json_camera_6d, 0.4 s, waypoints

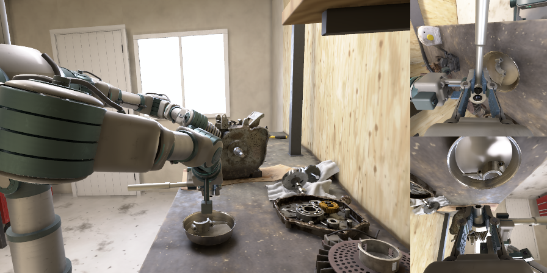R 15 148 720, 9 57 82, -100 8 5, 22. L -38 132 737, -2 83 -56, 10 56 82, 13. Base. Camera 404, -5 -98 -17
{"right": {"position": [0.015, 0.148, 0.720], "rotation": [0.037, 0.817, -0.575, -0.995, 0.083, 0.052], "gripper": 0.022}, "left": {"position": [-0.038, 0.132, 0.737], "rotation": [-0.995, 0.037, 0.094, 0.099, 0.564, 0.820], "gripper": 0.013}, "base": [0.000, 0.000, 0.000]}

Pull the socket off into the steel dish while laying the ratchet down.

{"right": {"position": [0.017, 0.176, 0.700], "rotation": [0.041, 0.814, -0.580, -0.995, 0.087, 0.052], "gripper": 0.012}, "left": {"position": [-0.038, 0.129, 0.738], "rotation": [-0.995, 0.035, 0.091, 0.095, 0.567, 0.818], "gripper": 0.007}, "base": [0.000, 0.000, 0.000]}
